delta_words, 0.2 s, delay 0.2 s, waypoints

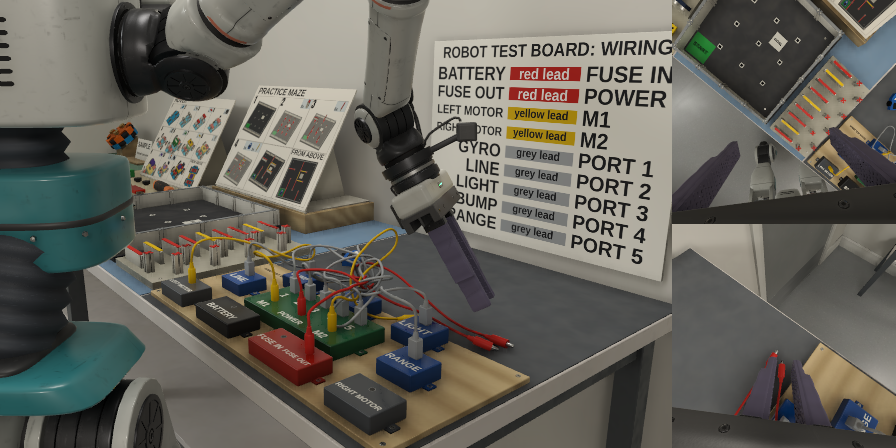R 185 289 748, 48 86 -19, -37 0 -93, 21. L -353 33 1164, 0 100 0, 100 0 -4, 128. Base. Camera 364, 0 25 97, 100 0 0

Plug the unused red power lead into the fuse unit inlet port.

R right 2 down 15 away 1 tipleft 1 L left 1 B500500500
